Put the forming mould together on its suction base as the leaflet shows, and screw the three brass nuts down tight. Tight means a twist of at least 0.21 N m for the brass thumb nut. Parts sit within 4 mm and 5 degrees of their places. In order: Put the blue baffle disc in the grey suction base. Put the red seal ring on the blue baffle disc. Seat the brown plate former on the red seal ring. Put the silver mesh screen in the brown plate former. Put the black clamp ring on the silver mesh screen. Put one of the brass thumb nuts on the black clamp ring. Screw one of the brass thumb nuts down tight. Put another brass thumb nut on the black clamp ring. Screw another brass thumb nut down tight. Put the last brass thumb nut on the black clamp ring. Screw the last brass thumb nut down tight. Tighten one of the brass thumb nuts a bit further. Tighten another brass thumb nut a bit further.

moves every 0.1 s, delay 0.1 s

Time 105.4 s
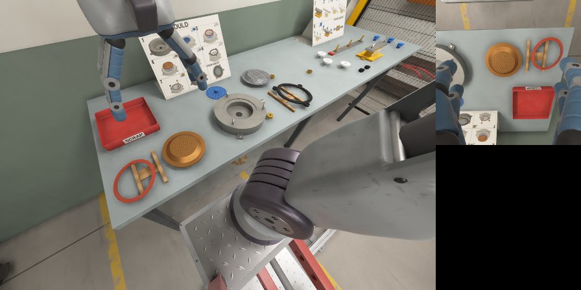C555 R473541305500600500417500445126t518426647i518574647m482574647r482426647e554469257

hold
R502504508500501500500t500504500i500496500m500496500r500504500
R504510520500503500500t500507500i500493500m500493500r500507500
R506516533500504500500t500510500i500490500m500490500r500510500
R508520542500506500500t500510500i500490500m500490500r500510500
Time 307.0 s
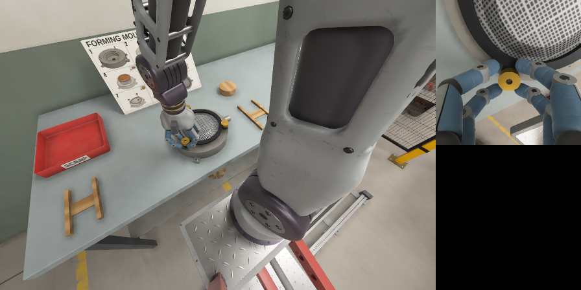C555 R471604325500600500599500512024t518479646i518519646m482518646r482481646e515467285

R500500500500454500500t500501500m500501500
R500500500500471500500i500499500m500497500r500501500
Rt500501500
hold
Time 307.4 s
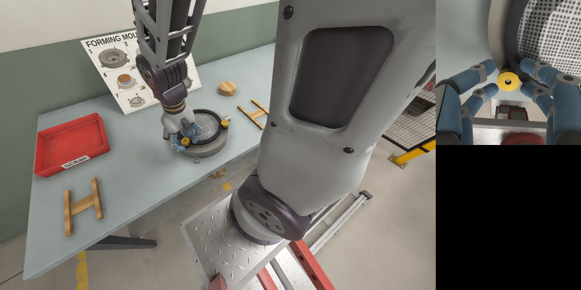C555 R471603325500600500574500567029t518477647i518523647m482524647r482478647e515467285

hold
R498498497
R499496492
R510497482
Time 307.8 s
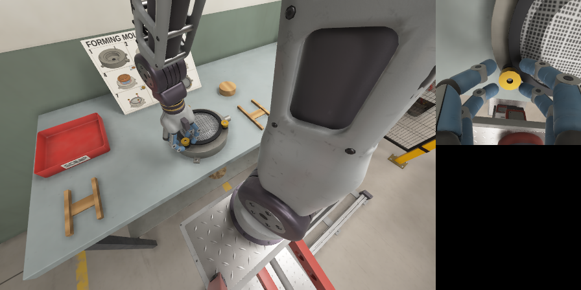C555 R470603324500600500573500568028t518478647i518522647m482522647r482478647e515467285

R519498476
R515499482
R505500493i500495499
Ri500498500
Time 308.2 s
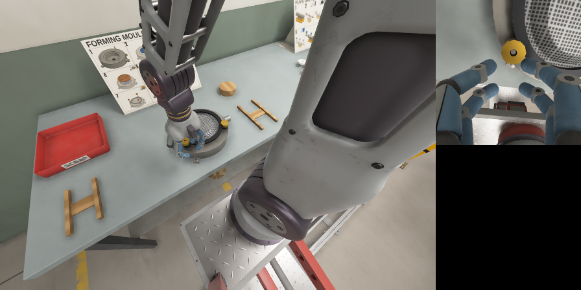C555 R476602317500600500573500568029t518478647i518523647m482522647r482478647e521465279

hold
hold
R506500505498500498500
R509501511497500497500
R496501519499500499500
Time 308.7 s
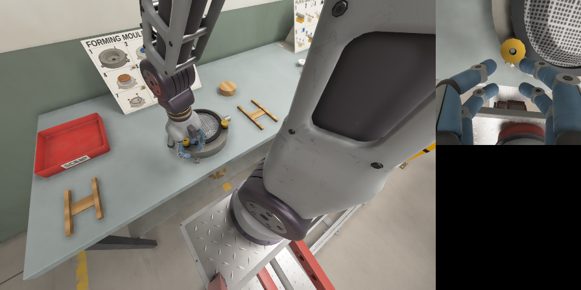C555 R477602317501600499573500568027t518478647i518522647m482522647r482478647e521465279

R480501527502500502500
R471500533503500503500
R472500531t501505499
R476500515t500501499
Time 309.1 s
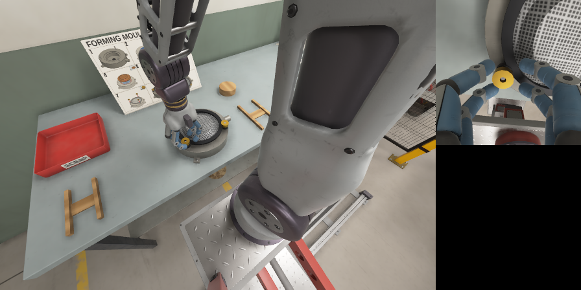C555 R471602327500600499573500568029t518477647i518522647m482522647r482475647e515467286

R486500497r500506499
R504499480r500502500
R521500472500500500500
R530501467498500498500
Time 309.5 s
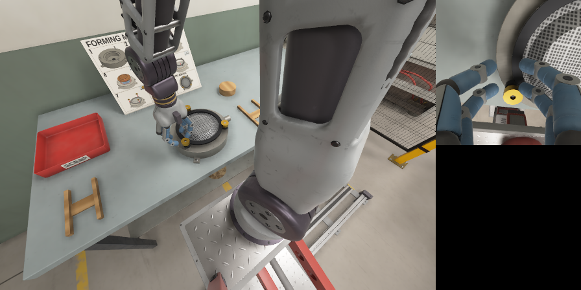C555 R465602328500600500573500568027t518478646i518522647m482525647r482478647e512467287

R528501470496500496500m500495499
R523500485m500498499
R513500503i500496499
R496500519501500502500
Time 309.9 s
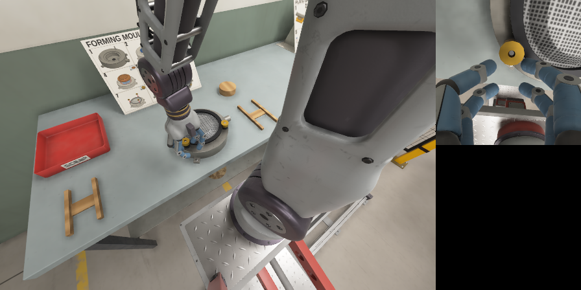C555 R477602317503600497573500568029t518478646i518523647m482522647r482478647e520466281

R480500528503500503500
R471500533503500503500
R471500531t501505499m500501500
R477500515
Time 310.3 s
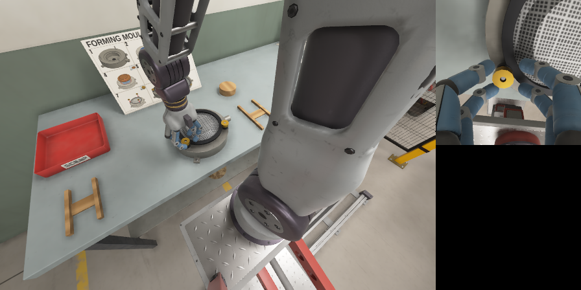C555 R470602327500600499573501568029t518477646i518522647m482521646r482476647e515467286

R487500497
R504500481
R520500472500500500500
R530500467498500498500
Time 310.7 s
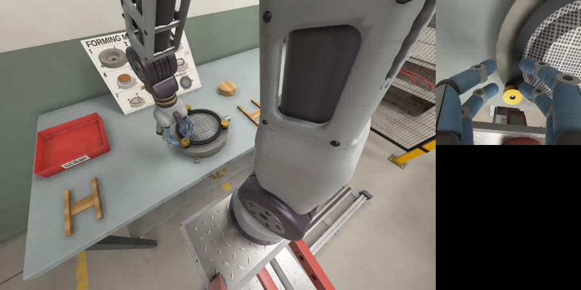C555 R465602328500600500573500568027t519478646i518522647m482524647r482478647e512467287

R529501470497500496500m500495500
R523501484i500498499m500498500
R513500503i500497499
R496500519501500502500
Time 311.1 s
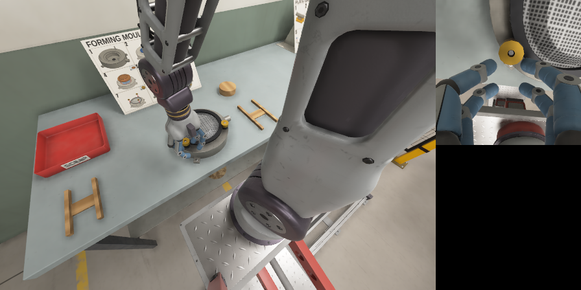C555 R477603317503600498573499568028t519478646i518523647m482522647r482478647e520466280

R479500528502500503500
R470500533502500502500t500502500
R472501531t500505499
R477500515t500501500
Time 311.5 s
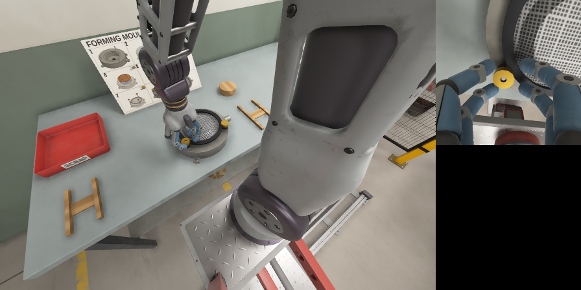C555 R470603327501600499573500568028t519477647i518522646m482522647r482476647e514467286

R486500497
R504499481501500501500
R521500472
R530500467498500498500
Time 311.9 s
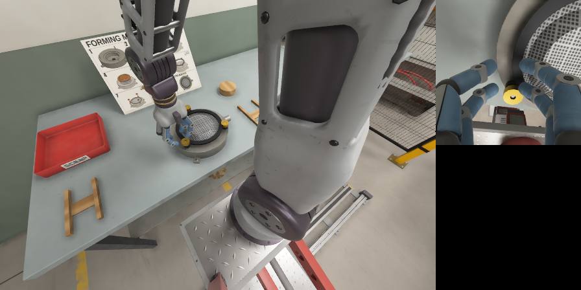C555 R465603328500600500573500568027t518478647i518522646m482524647r482478647e512467287

R528501470496500496500
R523501485
R513500503
R496500519501501501500
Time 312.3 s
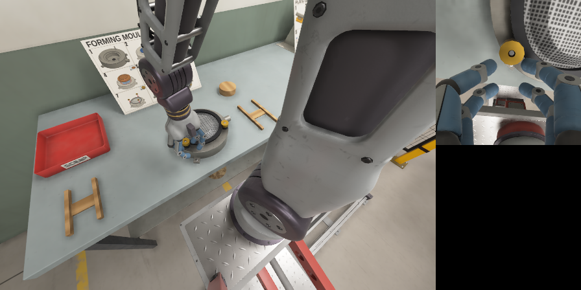C555 R477603317503600497573500568029t519478647i518523647m482522647r482478647e519466281

R480500528503501503500
R471500533503500503500
R471500531
R476500515
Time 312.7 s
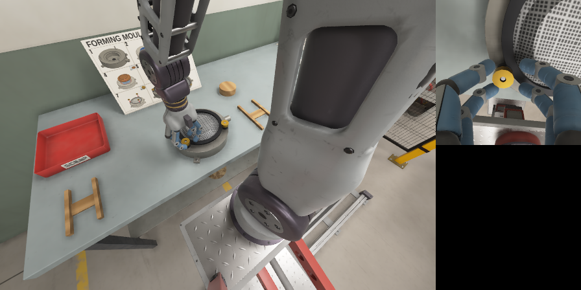C555 R471603327500600499573501568029t518477647i518522646m482522647r482475647e514467286

R487500497
R505500481
R521501472500500500500
R529500466498500498500
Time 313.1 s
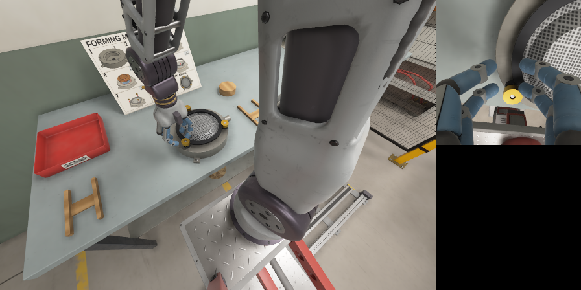C555 R465603328500600500573500568028t519478647i518522646m482524647r482478647e512468288

R528500470497500497500
R523501485497500497500m500499500
R513501503i500495499
R495500520501500501500i500499500
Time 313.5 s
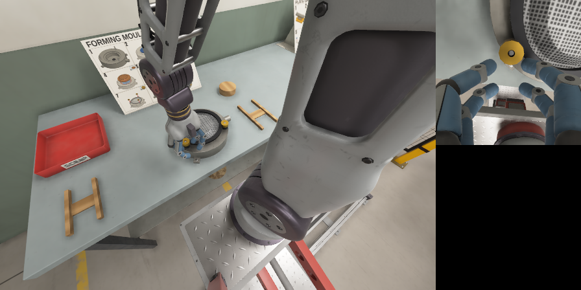C555 R477603317503600497573500568029t519478647i518523647m482522647r482478647e519466281

R480499527503500503500
R480500517503500503500
R491500502t500505499
R497500497t500501500
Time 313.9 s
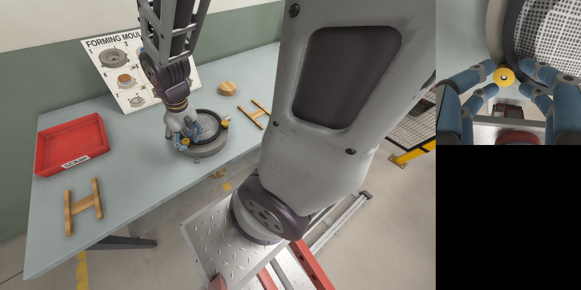C555 R472603325500600499573500568028t518477647i518522646m482522647r482478647e516466285

hold
hold
hold
R497500497
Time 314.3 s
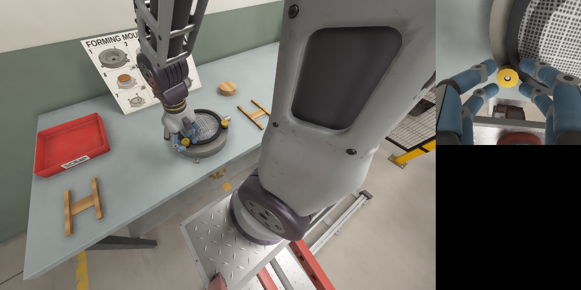C555 R471603324500600500573500568027t518478647i518522647m482522647r482478647e516466284

R497500493
R508500483498500498500
R520500477496500496500
R522500486
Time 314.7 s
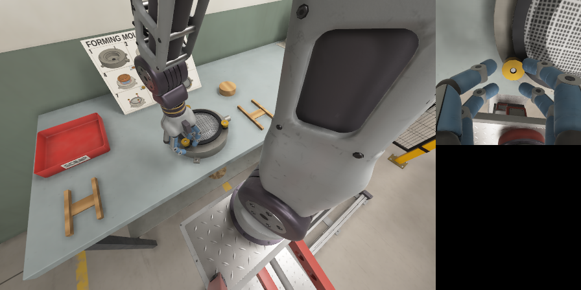C555 R473603320502600498573500568032t518478647i518527647m482522647r482478647e517466283

R514500503i500495499
R496501519502500502500i500498500
R479500528503500503500i500499500
R471500533503500502500
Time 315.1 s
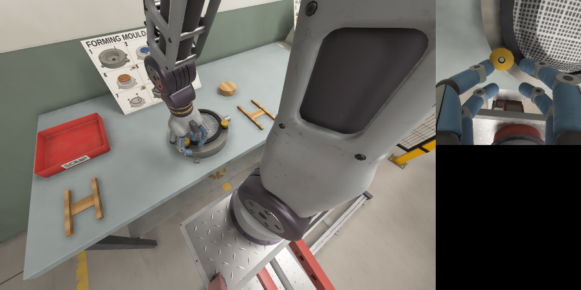C555 R475603322501600498573500568032t518474648i518522647m482522647r482478647e519466282

R472500531t501505499
R476500515t500501499r500503499
R486500497500500501500
R504500481
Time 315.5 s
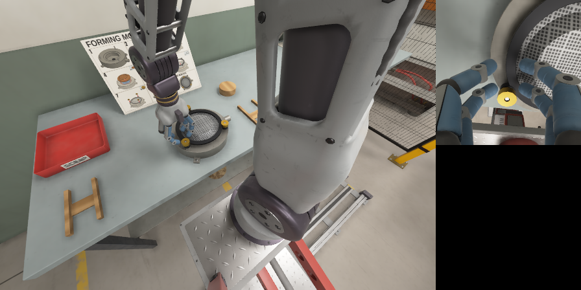C555 R464603331501600500573500568027t519478646i518522647m482522647r482477647e510468290

R521500472500500500500
R530500466498500498500
R528500470497500496500m500495499
R523501485497501497500m500499499
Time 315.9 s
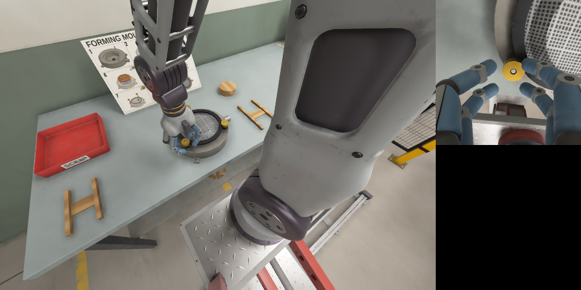C555 R473603320502600499573500568032t518478646i518527648m482523647r482478647e516466283

R514501503
R496500519501500501500
R479500528503500503500
R470500533t501502500m500500501
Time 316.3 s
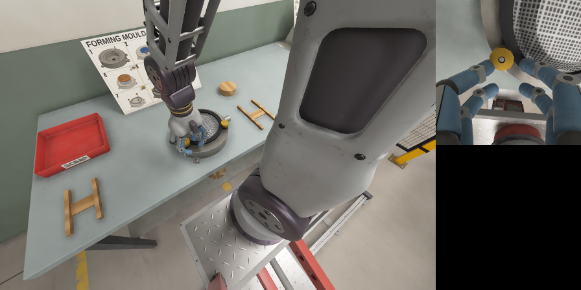C555 R475603322502600498573500568032t518474647i518522647m482522646r482478647e518466282

R472500531501500501500t501505500
R477500515t500501500
R487500496
R505499480
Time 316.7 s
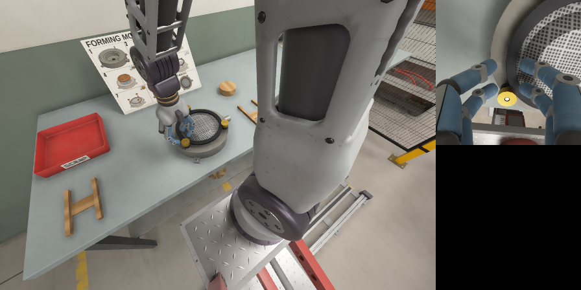C555 R465603331500600499573500568027t519478647i518522647m482522647r482477647e510468290

R520500474
R520500482m500497499
R510501497
R504500503
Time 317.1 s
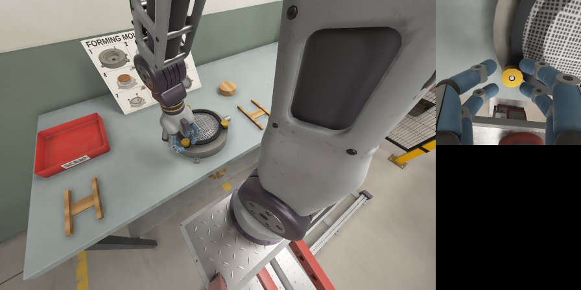C555 R470603324500600500573500568028t518478646i518522647m482523647r482478647e515467284

R501500502
hold
hold
R500500500500492500500t500501500i500498500m500498500r500502500
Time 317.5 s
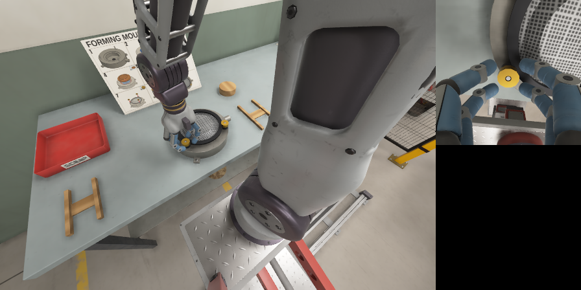C555 R471603324500600500573500568028t518478646i518522647m482522647r482478647e515467285

R500500500500481500500t500505500i500495500m500495500r500505500
R500500500500465500500t500503500i500495499m500495499r500505499
R500500500500452500500t500501500i500499500m500499500r500501500
R500500500500446500500t500501500i500499500m500498500r500501500
